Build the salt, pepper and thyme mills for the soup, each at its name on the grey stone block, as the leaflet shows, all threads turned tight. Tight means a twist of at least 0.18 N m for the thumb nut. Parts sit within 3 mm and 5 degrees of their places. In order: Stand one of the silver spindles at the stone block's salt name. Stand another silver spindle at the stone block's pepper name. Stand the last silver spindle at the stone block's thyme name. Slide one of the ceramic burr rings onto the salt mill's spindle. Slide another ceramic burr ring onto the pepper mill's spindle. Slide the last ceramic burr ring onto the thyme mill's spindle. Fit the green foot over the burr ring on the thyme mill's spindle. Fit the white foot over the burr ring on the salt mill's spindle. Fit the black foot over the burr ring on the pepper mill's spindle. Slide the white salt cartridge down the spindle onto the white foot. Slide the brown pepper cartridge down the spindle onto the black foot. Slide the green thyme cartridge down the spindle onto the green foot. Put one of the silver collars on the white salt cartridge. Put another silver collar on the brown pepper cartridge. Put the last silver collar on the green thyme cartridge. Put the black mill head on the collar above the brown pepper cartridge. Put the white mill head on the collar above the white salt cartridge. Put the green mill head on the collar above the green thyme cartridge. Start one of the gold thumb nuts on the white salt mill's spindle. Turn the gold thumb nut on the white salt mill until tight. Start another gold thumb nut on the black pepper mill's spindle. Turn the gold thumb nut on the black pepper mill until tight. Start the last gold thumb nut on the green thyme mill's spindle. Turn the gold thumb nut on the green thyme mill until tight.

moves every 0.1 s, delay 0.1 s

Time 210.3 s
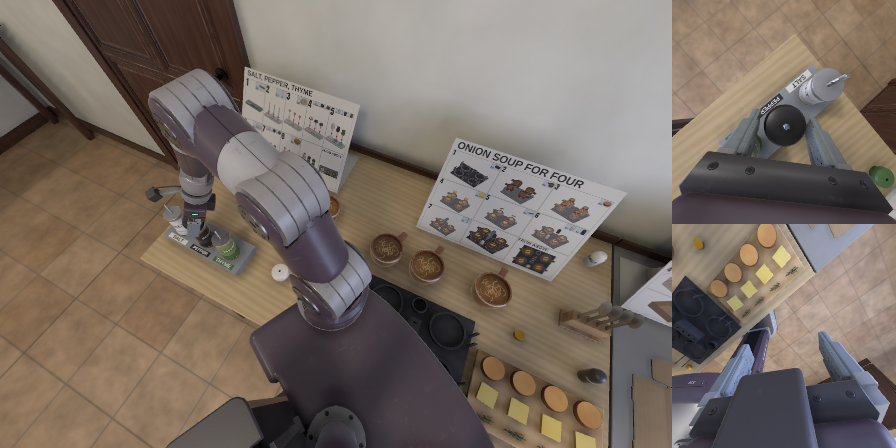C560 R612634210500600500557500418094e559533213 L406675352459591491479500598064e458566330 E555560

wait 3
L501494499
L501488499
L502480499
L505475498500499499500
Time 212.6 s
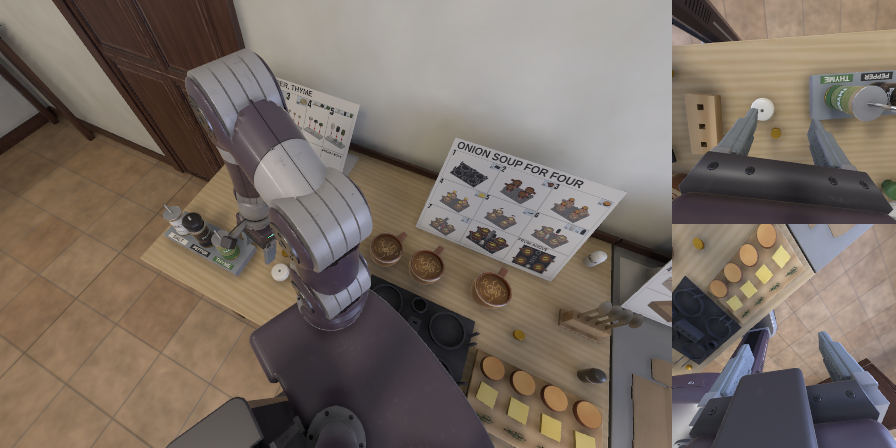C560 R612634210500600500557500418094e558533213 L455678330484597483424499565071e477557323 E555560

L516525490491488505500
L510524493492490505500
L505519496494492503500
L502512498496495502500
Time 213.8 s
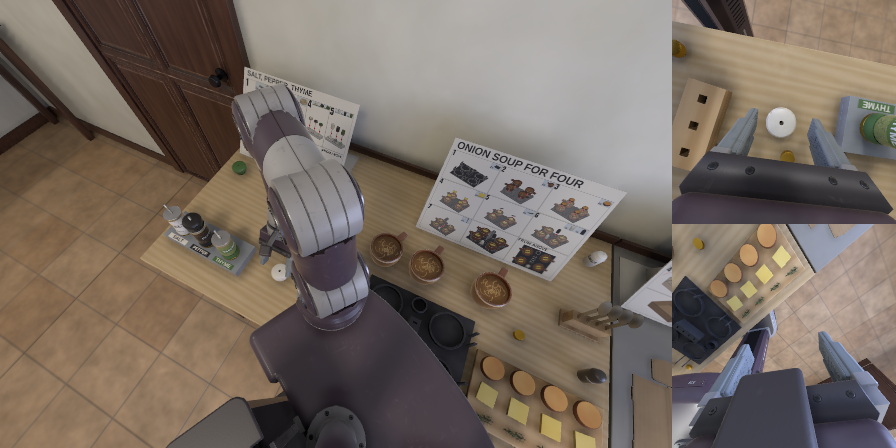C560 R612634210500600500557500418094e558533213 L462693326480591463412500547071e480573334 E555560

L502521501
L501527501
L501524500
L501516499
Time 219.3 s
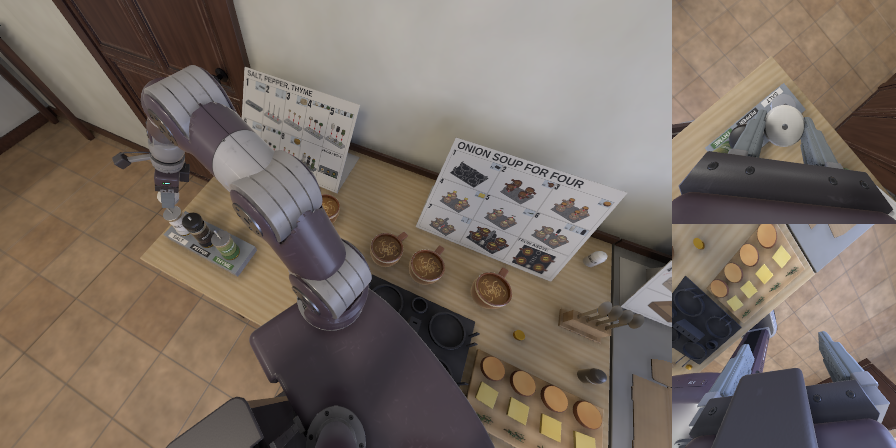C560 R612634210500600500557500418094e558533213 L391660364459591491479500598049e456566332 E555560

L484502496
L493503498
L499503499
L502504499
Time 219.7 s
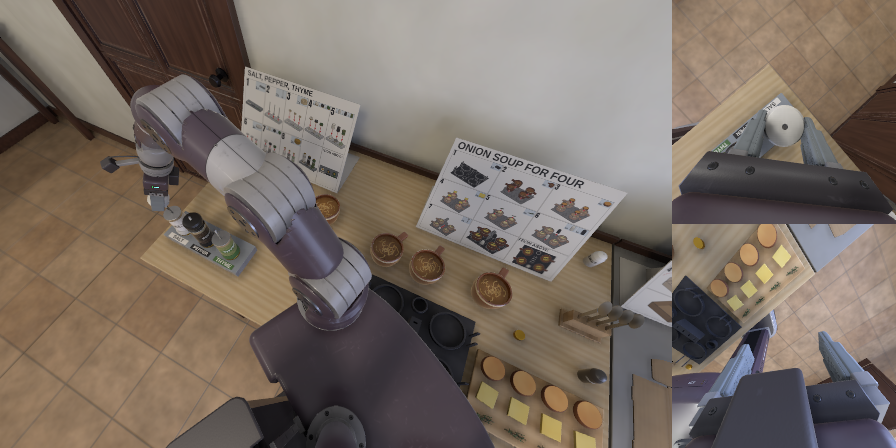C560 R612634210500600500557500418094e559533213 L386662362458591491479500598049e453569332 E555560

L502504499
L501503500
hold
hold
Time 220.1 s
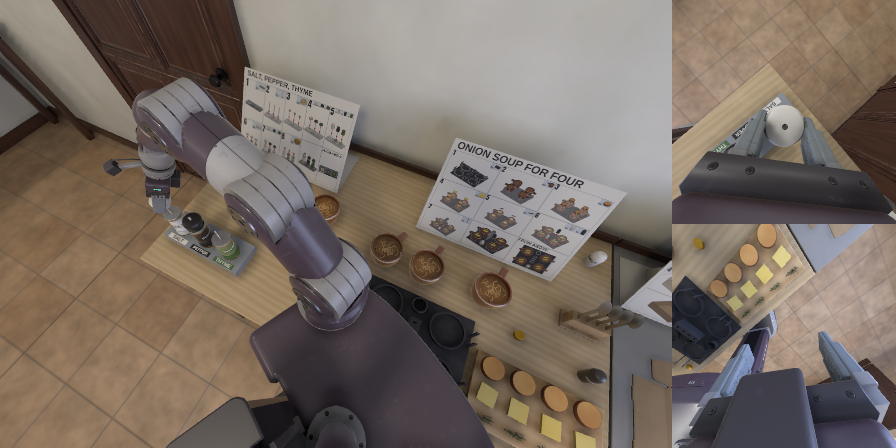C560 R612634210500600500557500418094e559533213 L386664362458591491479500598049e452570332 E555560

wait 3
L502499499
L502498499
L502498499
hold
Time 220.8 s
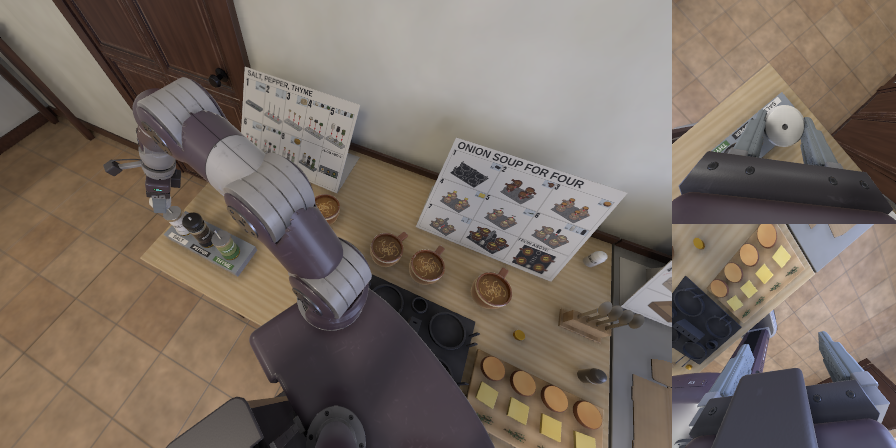C560 R612634210500600500557500418094e559533213 L386664362458590491479499598049e452570332 E555560

hold
L501504500
L501511500
L501518499
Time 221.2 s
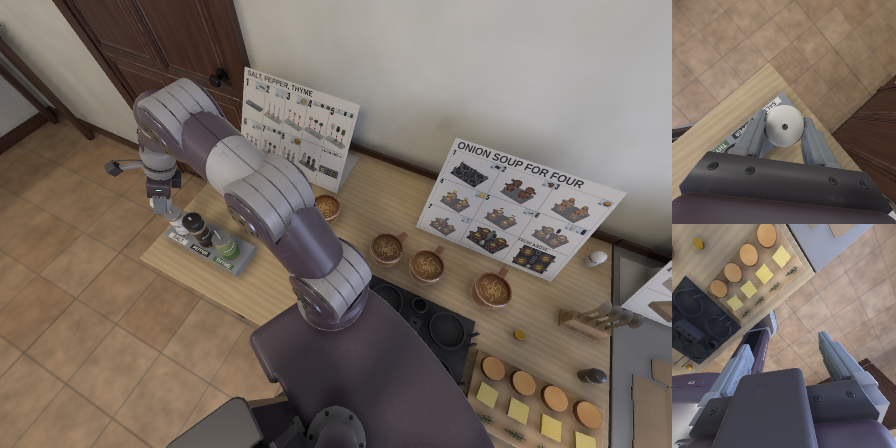C560 R612634210500600500557500418094e559533213 L386665362458591491479500598049e452570332 E555560

L501521499
L501518499
L502511500
L502504499
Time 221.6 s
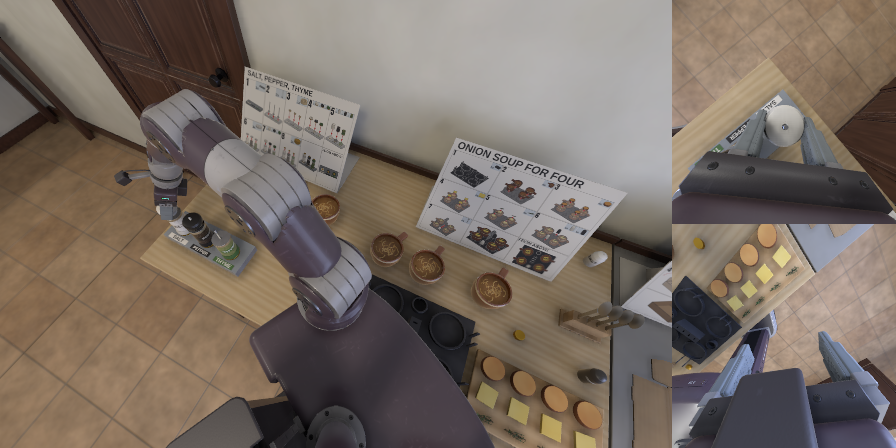C560 R612634210500600500557500418094e559533213 L386673362458591491479500598049e450575333 E555560

hold
hold
L501499500500500500514
L501499500
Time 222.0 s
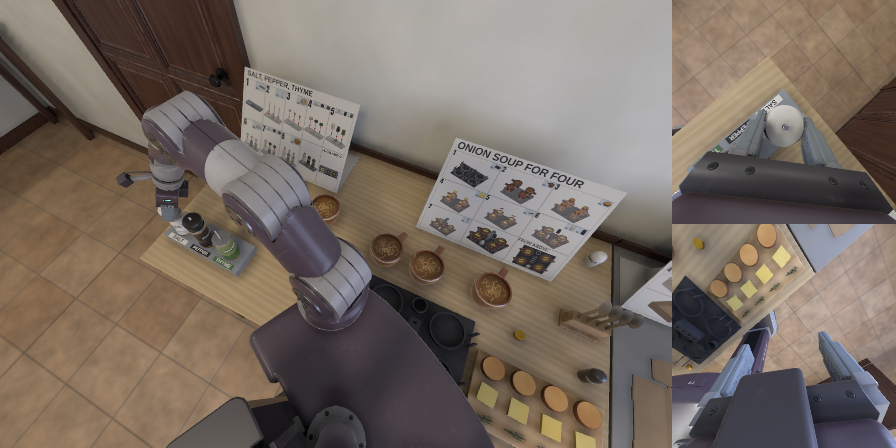C560 R612634210500600500557500418094e559533213 L386674362458590491479500598049e450576334 E555560

hold
hold
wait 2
L501493499
L501485500
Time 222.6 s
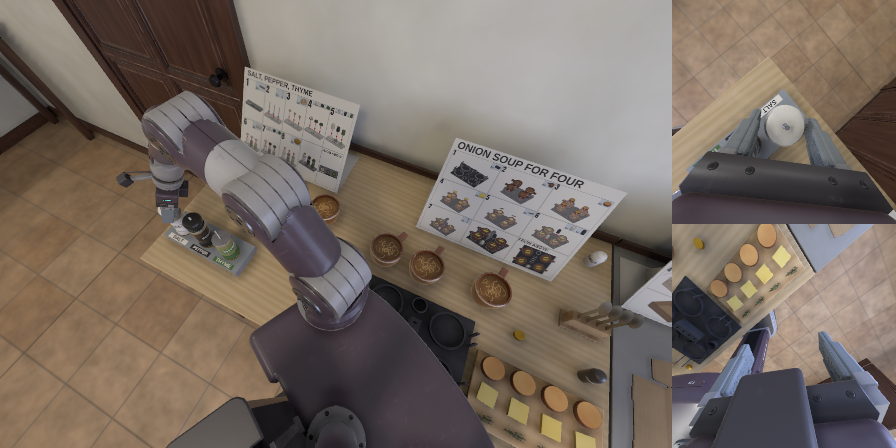C560 R612634210500600500557500418094e559533213 L386674362458591491479500598063e450576334 E555560

L502472502500501500500
L505466507500503500500
L512475523500508500500
L519492539500513500508
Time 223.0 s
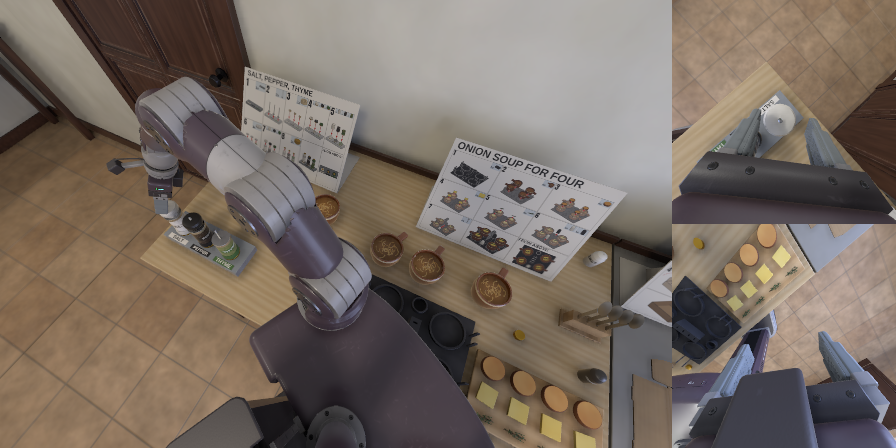C560 R612634210500600500557500418094e559533213 L387663365458590493482499598063e452570333 E555560

L522505548500515500500
L523512549500515500500
L523515548500516500500
L523515548500516500500
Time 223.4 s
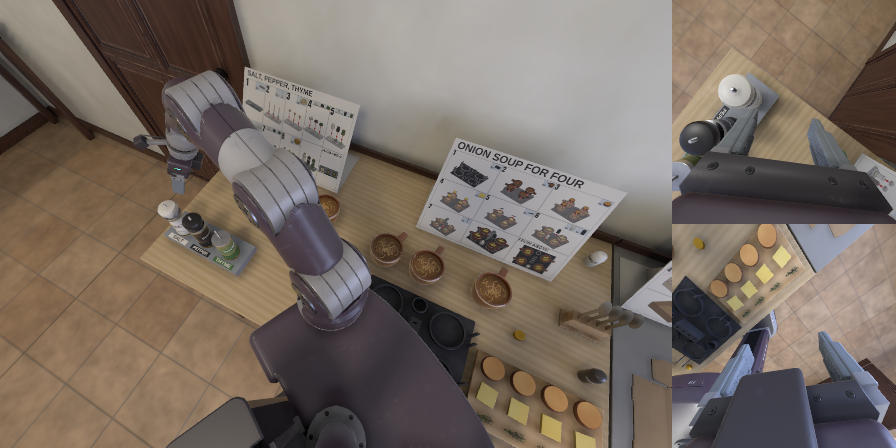C560 R612634210500600500557500418094e559533213 L396666384458591501503500600071e457572340 E555560

L523515547501516500500
L523516547501516500500
L523516548501517500500
L523516548501517500500
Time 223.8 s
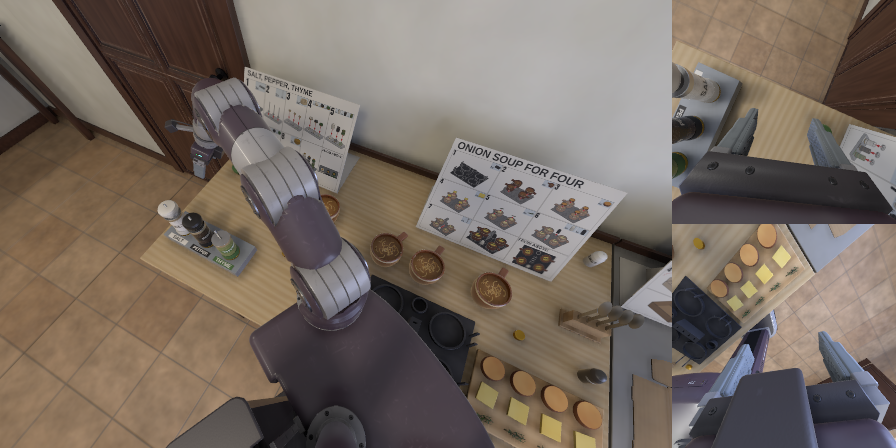C560 R612634210500600500557500418094e559533213 L405673404459591511526501596071e460581349 E555560

L523519546501517500500
L521523542501517501500
L516529533501517501500
L511532522501515500500
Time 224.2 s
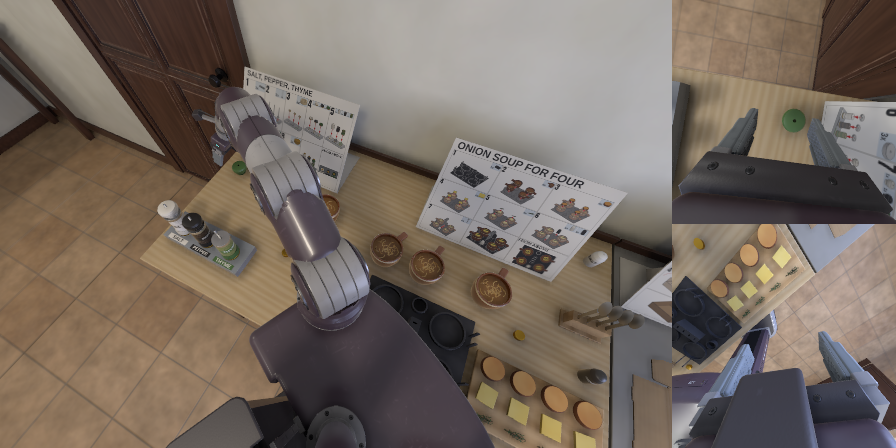C560 R612634210500600500557500418094e559533213 L414682423463591520549501587071e464594357 E555560

L506526511501511500500
L502517504502507500500
L501508500
hold
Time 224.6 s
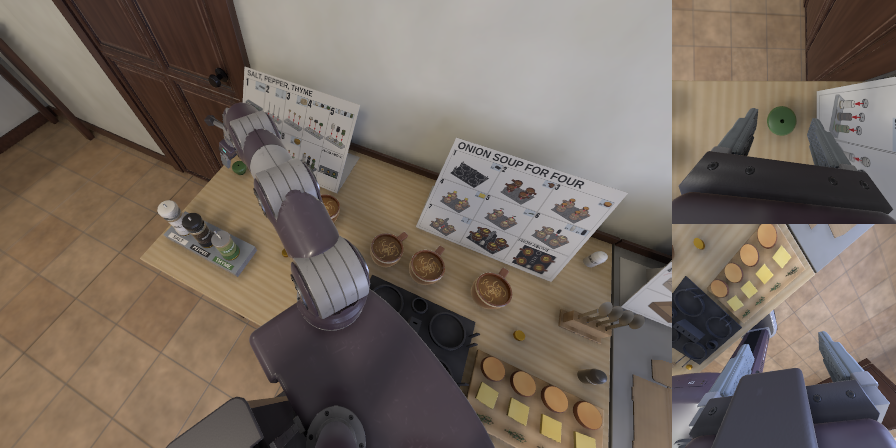C560 R612634210500600500557500418094e559533213 L417692428467591526561500579071e464605360 E555560

hold
L500499499
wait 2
L500499499
hold
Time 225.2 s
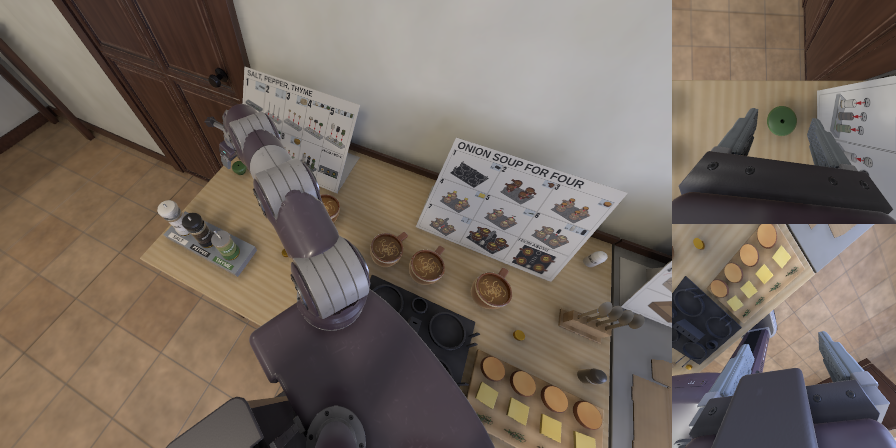C560 R612634210500600500557500418094e559533213 L416692428467590526561499579071e464605360 E555560

L500499499
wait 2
L500504499
L500512500
L500521500
L501527499
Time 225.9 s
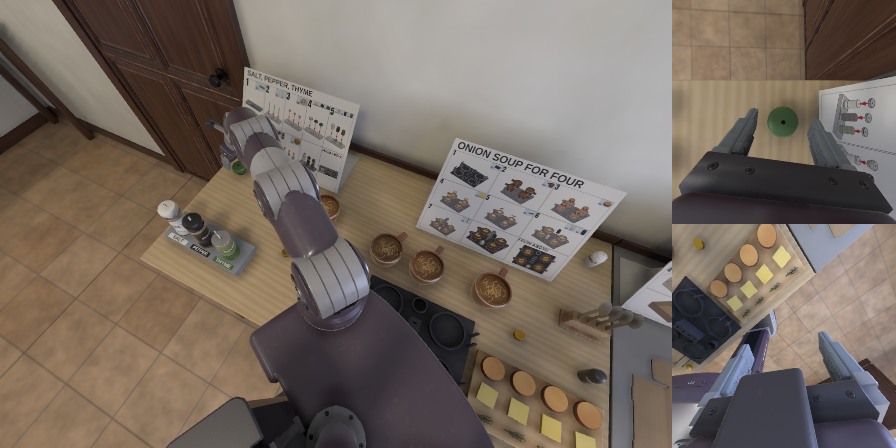C560 R612634210500600500557500418094e559533213 L416695428467591526561499579071e463608360 E555560

L501524499500500501500
L501517499
L501507499
hold
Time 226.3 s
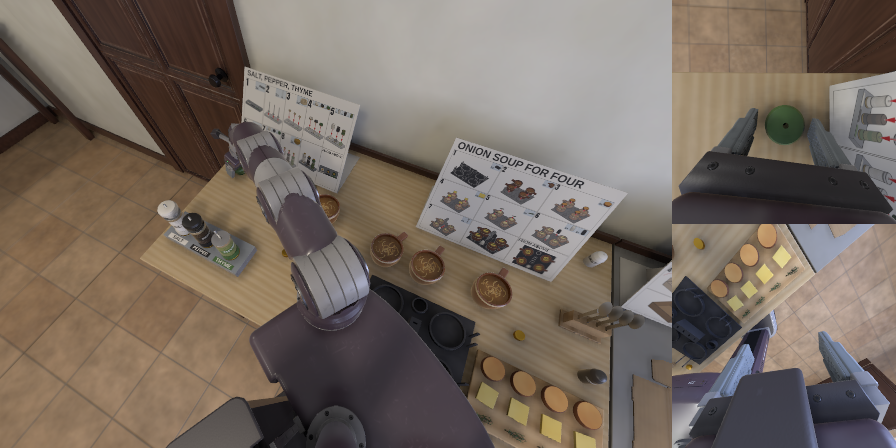C560 R612634210500600500557500418094e559533213 L416705428466591526561500579071e464618360 E555560

hold
L501499499500500500466
hold
hold
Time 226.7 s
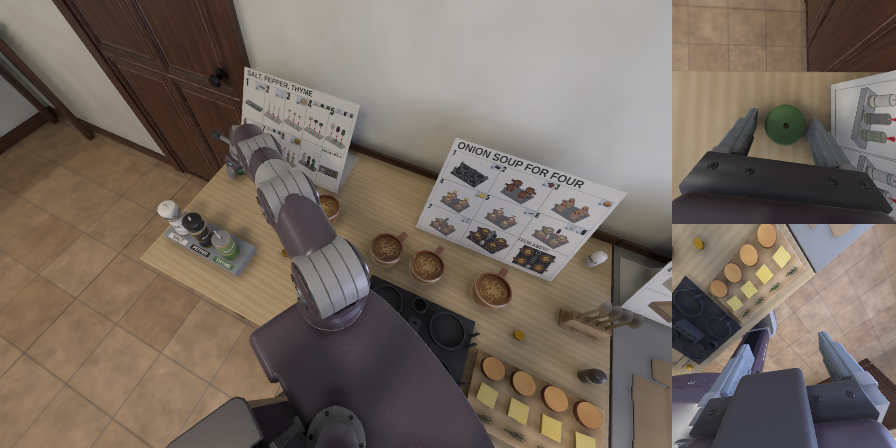C560 R612634210500600500557500418094e559533213 L416706428466590526561500579059e464619360 E555560

hold
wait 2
L500492500
L500484500
L500470499
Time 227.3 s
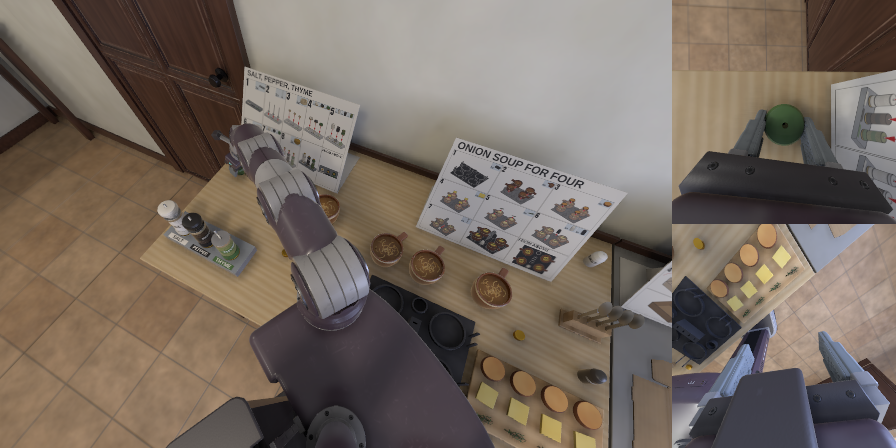C560 R612634210500600500557500418094e559533213 L416705428466590526561500579049e464618360 E555560

L501459497
L503451491499498500500
L505450482499495499500
L507457469500491499500
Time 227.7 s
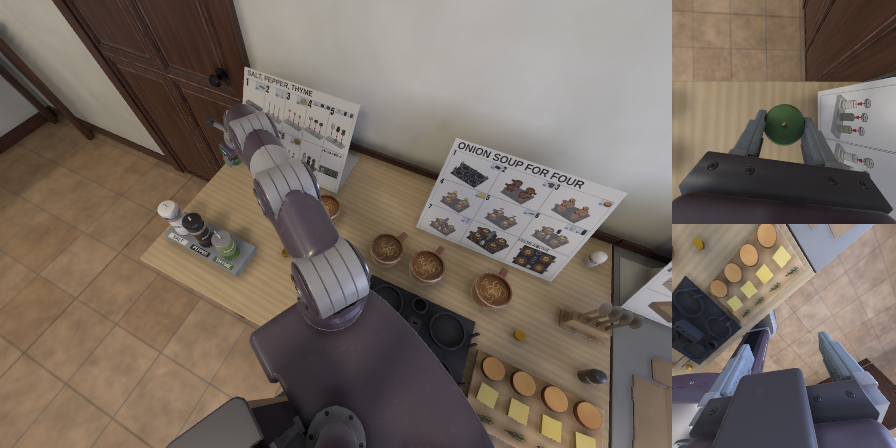C560 R612634210500600500557500418094e559533213 L416690427465590526560500580049e464602359 E555560

L509468456499487499500
L511478448499485500500
L511484445499484500500
L512487444499483499500
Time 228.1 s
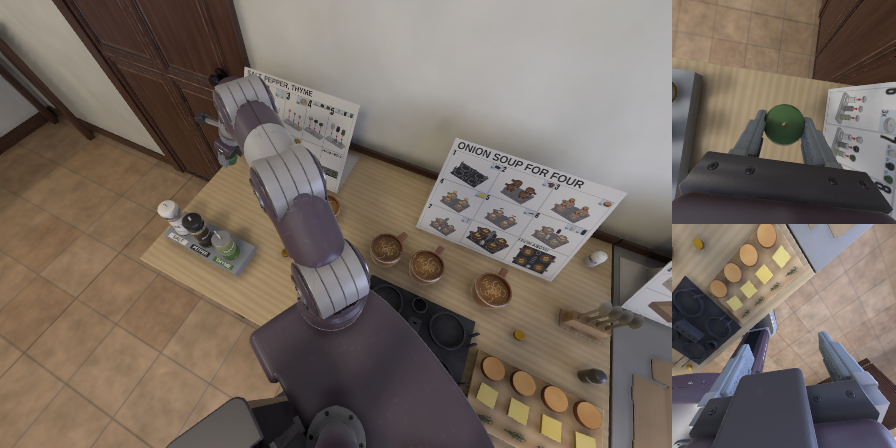C560 R612634210500600500557500418094e559533213 L420675411462590521546499589049e467579352 E555560

L512487445498483499500
Re500499500 L512487444498483499500e512477473
L512487444499483499500
L513487443499483500500
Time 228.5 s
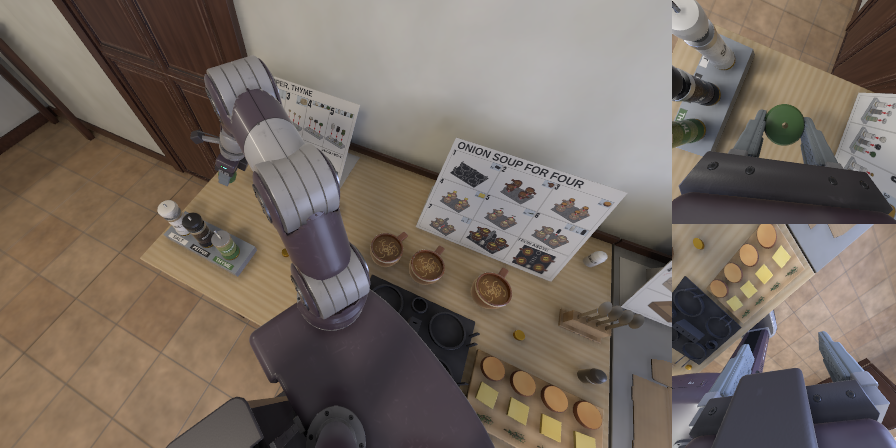C560 R612634210500600500557500418094e559533213 L424670388458590511524499597049e472567341 E555560

L513487443499484500500
L512487444499484499500
L512488445499483499500
L512489448498484499500
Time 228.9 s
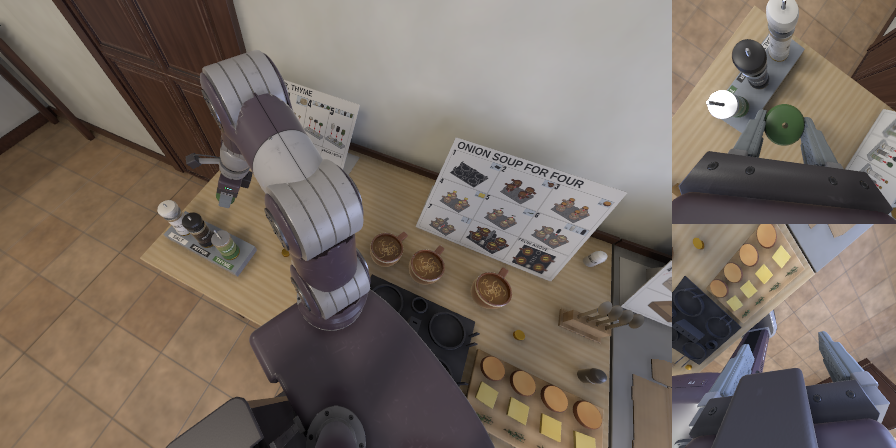C560 R611634210500600500557500418094e558533213 L429664365457590502501498600049e477558328 E555560

L511489454498486500500
L508492466499489500500
L505495478499493500500
L502497489
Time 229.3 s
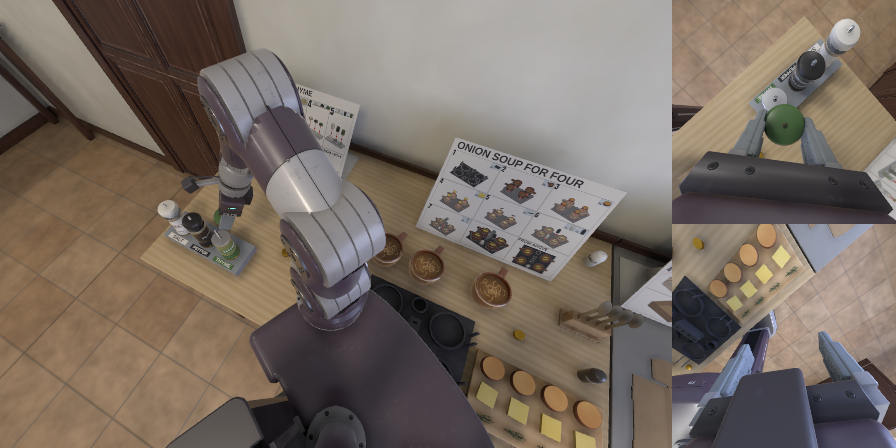C560 R611634210500600500557500418094e558533213 L433660346458590493482499598049e482552318 E555560

L501499497
hold
hold
hold
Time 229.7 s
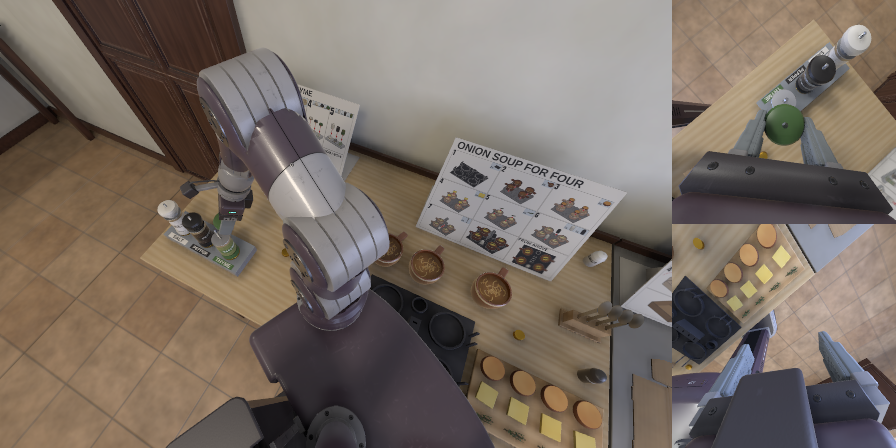C560 R612634210500600500557500418094e559533213 L434660344458590491479500598049e482552316 E555560

hold
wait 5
L495500498
L489500497
L482501495
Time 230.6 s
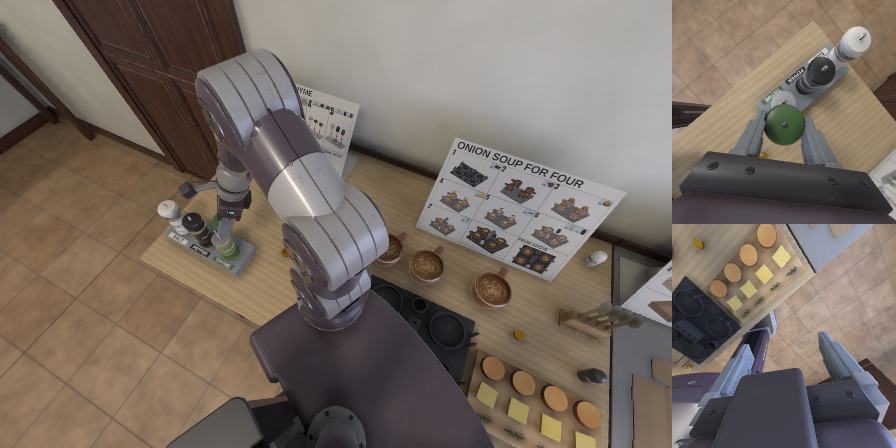C560 R611634210500600500557500418094e558533213 L432660343458590491479500598049e481552317 E555560

L479502494
L484503496
L493503498
L499504499
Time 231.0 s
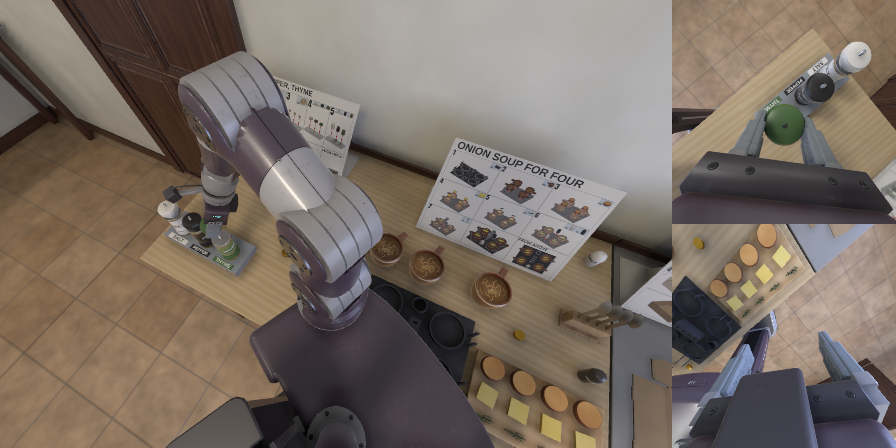C560 R612634210500600500557500418094e559533213 L425661342459591491479500598049e477553317 E555560

L501504500
L501504500
L500503500
hold
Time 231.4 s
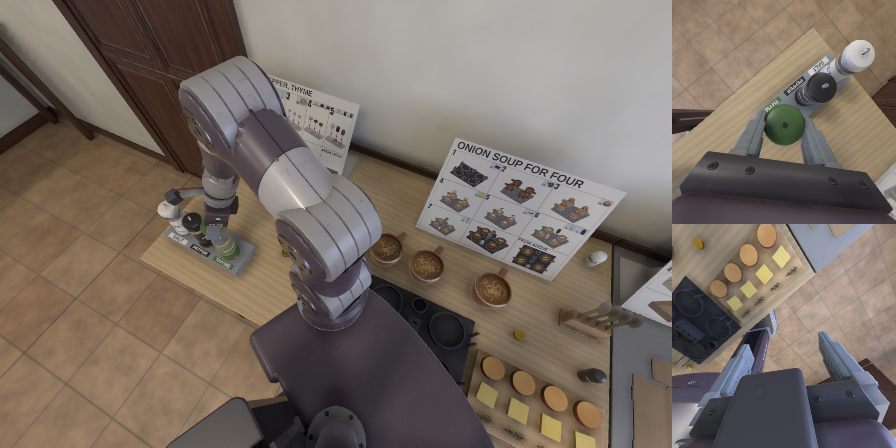C560 R612634210500600500557500418094e558533213 L425663342458590491479500598049e476555318 E555560

hold
hold
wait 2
L501505499
L501511499
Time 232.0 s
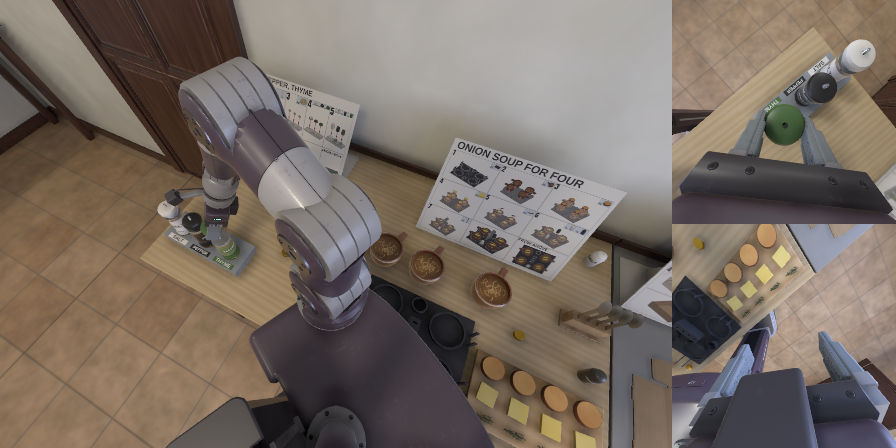C560 R612634210500600500557500418094e558533213 L425664342458590491479500598049e476555318 E555560

L501518500
L501522500
L501523499
L500512501
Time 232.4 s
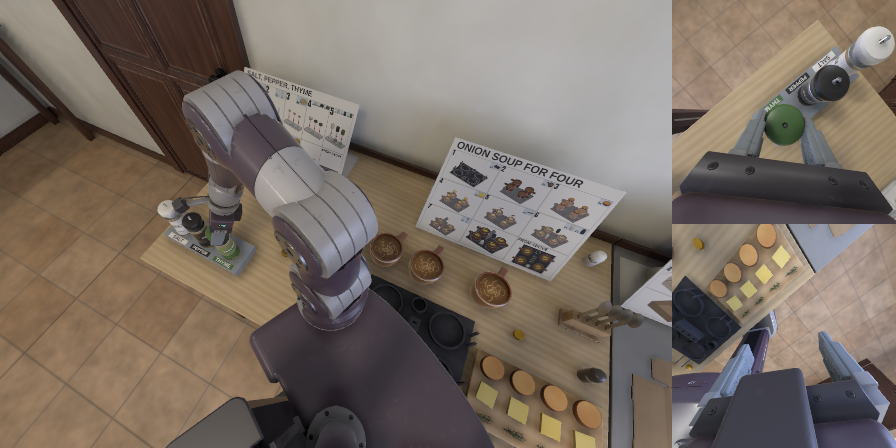C560 R611634210500600500557500418094e558533213 L425672342458590491479500598049e474560320 E555560

L500504500
L501500499
hold
hold
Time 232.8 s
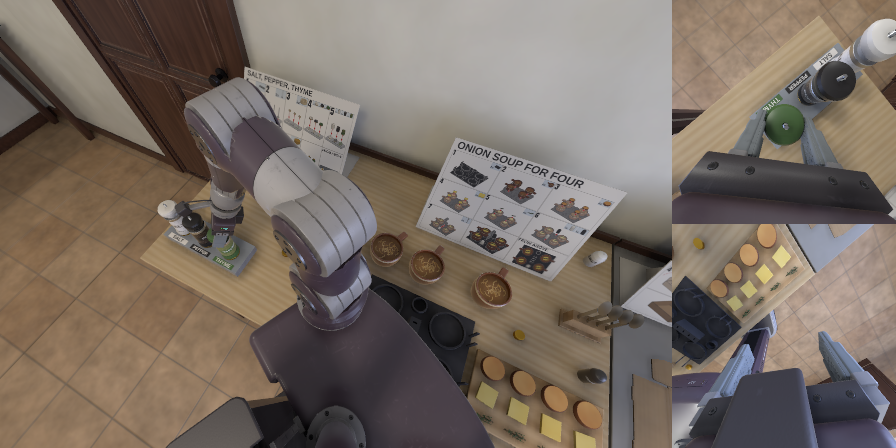C560 R612634210500600500557500418094e558533213 L425674342458590491479500598049e473563321 E555560

hold
L501499500500500500514
hold
hold
hold
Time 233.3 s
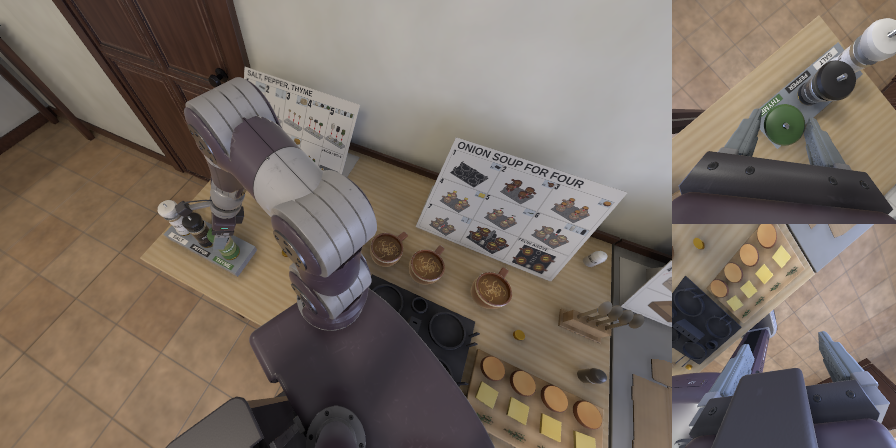C560 R612634210500600500557500418094e559533213 L425674342458590491479500598063e473563321 E555560

hold
hold
L500493500
L501484500
L505471500500499500500
